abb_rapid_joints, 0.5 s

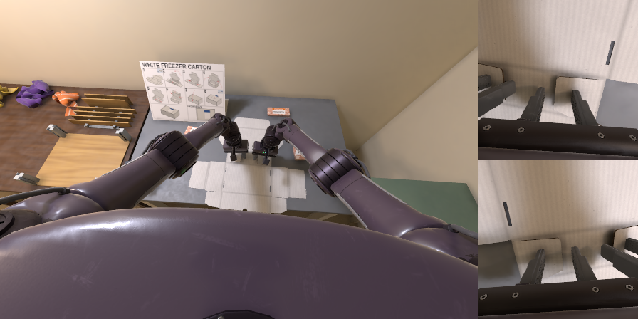R joints 47 -2 -49 17 -49 -33 76, 543 -57 26, 0 17 -99, 0 99 17, 40. L joints 49 -7 -44 9 -45 -35 69, 547 44 27, 0 -17 -99, 0 99 -17, 40. Torso joints 944. Base. Camera 122 6 835, 45 4 -89, 9 -100 0
T_ROB_R: MoveAbsJ [46.6,-1.8,-49.3,17.4,-49.0,-32.9,76.4], vmax, fine, tool0;
T_ROB_R: g_MoveTo 39.8;
T_ROB_L: MoveAbsJ [48.9,-6.5,-43.8,9.0,-44.6,-34.7,68.7], vmax, fine, tool0;
T_ROB_L: g_MoveTo 40.3;
Set_torso [944.2];
Set_base [0.0,0.0,0.0];

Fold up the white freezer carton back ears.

T_ROB_R: MoveAbsJ [44.0,7.1,-50.7,36.2,-58.6,-39.7,88.5], vmax, fine, tool0;
T_ROB_L: MoveAbsJ [43.7,4.8,-48.3,34.5,-57.1,-42.1,86.2], vmax, fine, tool0;
Set_base [-0.8,0.0,0.0];
